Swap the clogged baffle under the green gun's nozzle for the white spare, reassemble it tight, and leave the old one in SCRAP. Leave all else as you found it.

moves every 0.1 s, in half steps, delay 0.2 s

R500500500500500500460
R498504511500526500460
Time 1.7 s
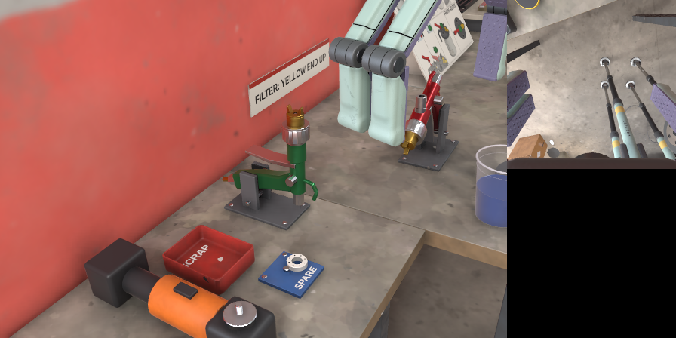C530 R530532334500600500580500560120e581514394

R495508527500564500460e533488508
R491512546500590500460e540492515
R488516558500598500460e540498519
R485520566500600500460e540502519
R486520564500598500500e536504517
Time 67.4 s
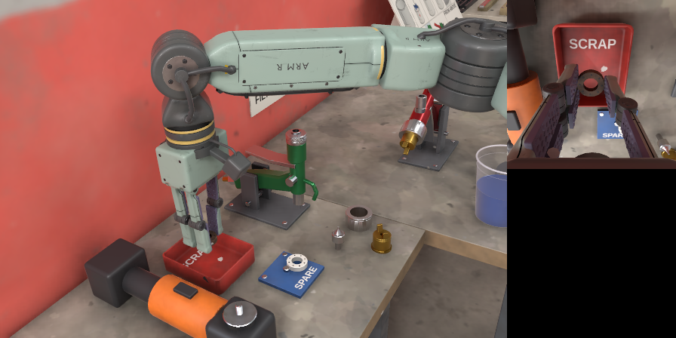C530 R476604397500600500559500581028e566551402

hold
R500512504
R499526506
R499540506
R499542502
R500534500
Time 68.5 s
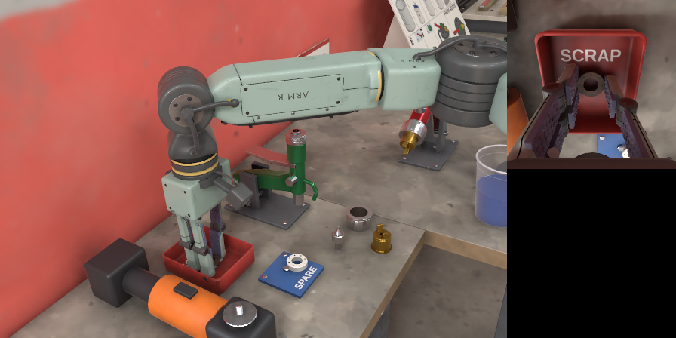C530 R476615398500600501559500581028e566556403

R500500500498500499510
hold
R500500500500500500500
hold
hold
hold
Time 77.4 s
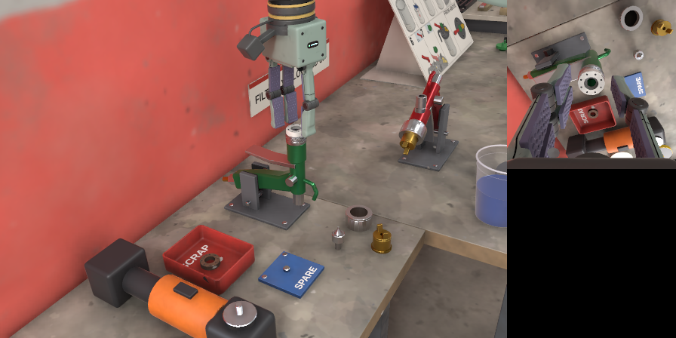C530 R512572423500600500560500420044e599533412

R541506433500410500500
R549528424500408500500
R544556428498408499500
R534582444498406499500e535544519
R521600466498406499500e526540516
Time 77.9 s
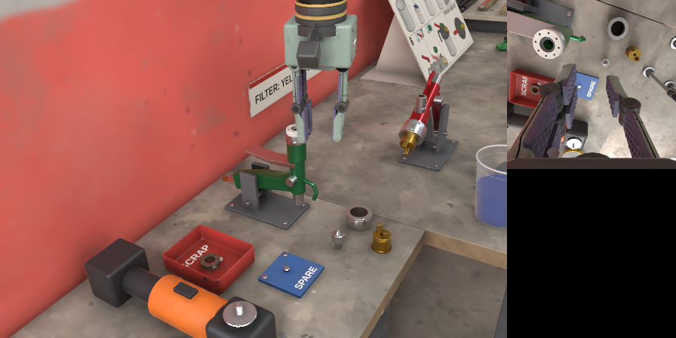C530 R522575407499600501599501484033e609537416

R510602483498408499500e514552516
R503592495498418499500e505558515
R500574500498436499500
R500552500500462500500
R501534498500486500500
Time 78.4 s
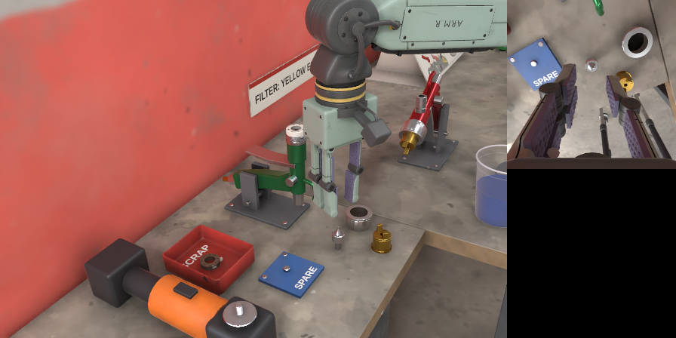C530 R525599403500600500583500556033e613550419

R500518500
R500506500
hold
hold
hold
R500518500
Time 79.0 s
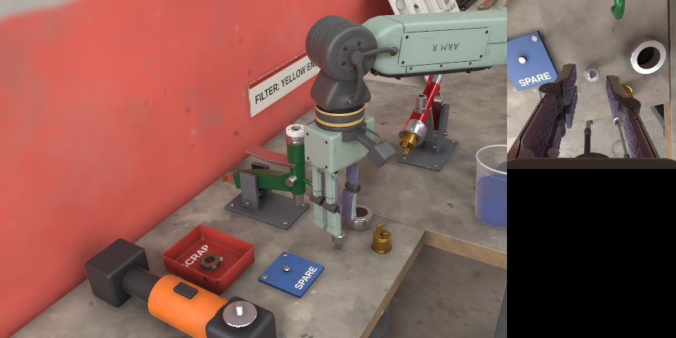C530 R525604402500600500579500561033e613553420

R500534500
R501538503
R502530501
R500516500
hold
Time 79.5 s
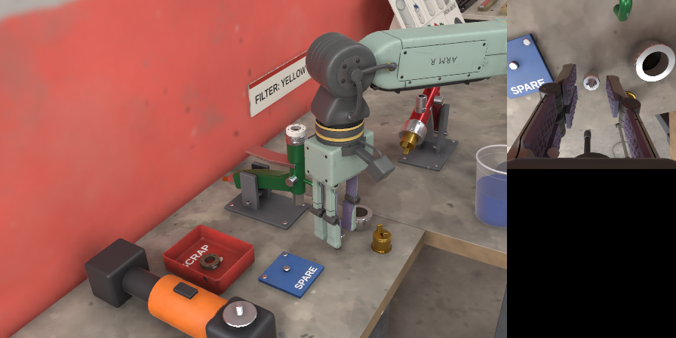C530 R525610403500600500579500561033e613556420

R500500500
R500500500500500500479
hold
hold
hold
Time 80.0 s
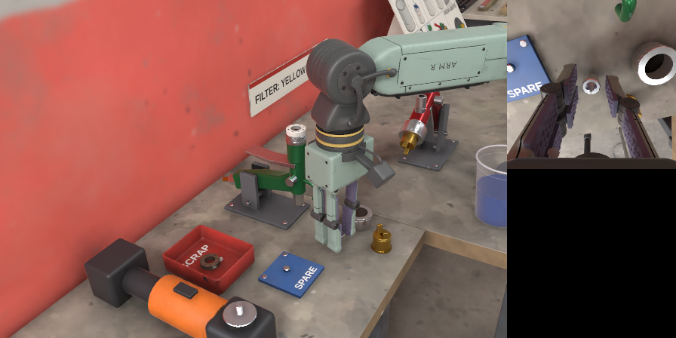C530 R525611403500600500579500561025e613556420

hold
hold
R500500500500500500492
hold
hold
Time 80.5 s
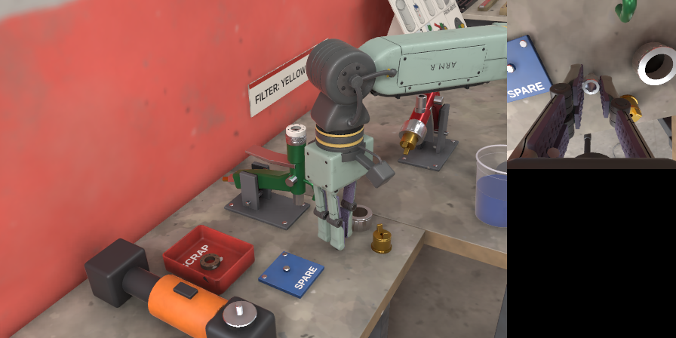C530 R525611403500600500579500561017e613556420

hold
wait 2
R500482500
R500460500500498500500
R500434500500490500500
R500420500500480500500
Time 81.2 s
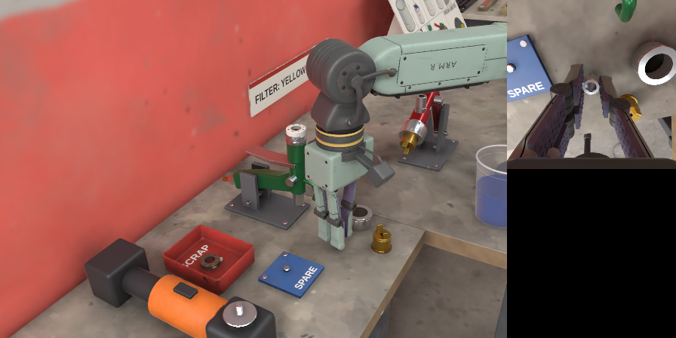C530 R525609403500600500579500561017e613554420

R500404500500474500500
R500398500500470500500e494428482
R496392507500468500500e492422479
R491394515500468500500
R479408534500468500500
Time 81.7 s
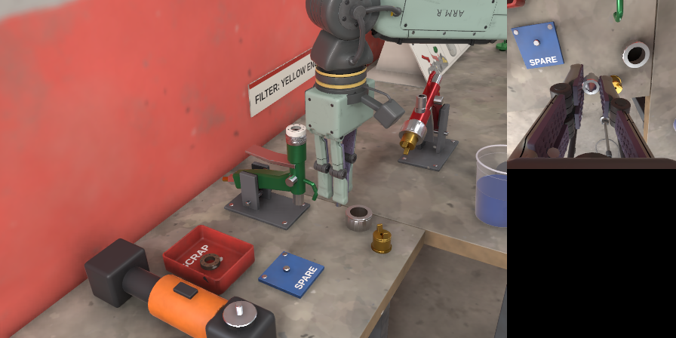C530 R525585403500600500565500576017e612540417

R467422555501468498500
R456448569501470498500
R454472572502470501500
R459498567502470501500
R470514552502470501500
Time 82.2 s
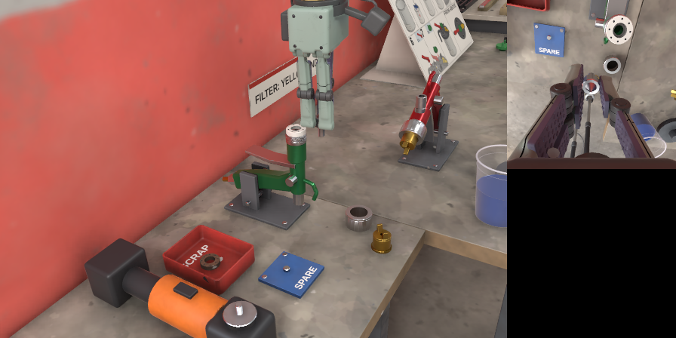C530 R516565417500600499538501593017e600534413

R484524530502476501500
R493526512502482501500
R498518503
hold
hold
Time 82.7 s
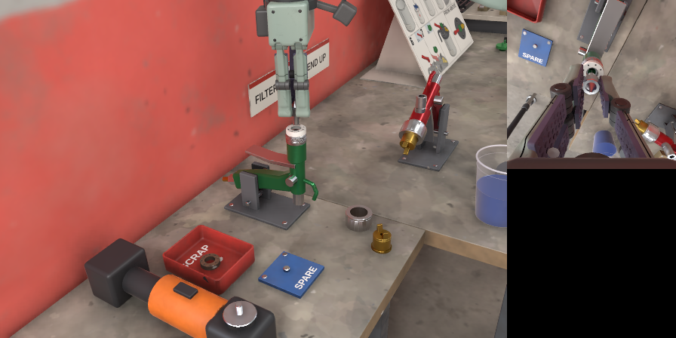C530 R512569424500600500520500598017e596537413

hold
R500502500
R500506500
R500508500
R500508500
R500506500
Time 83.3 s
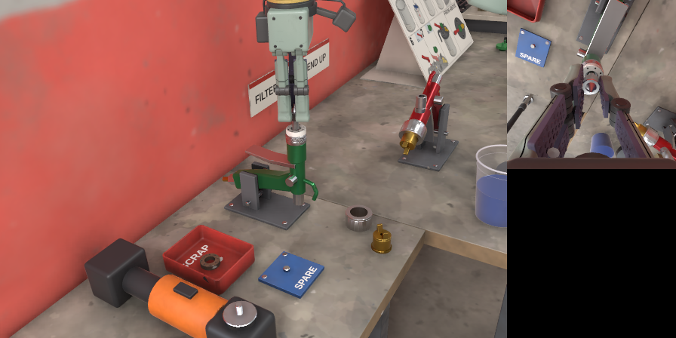C530 R512570424500600500520500598017e597538413

R500508500
R500508500
R500508500
R500508500
R500506500
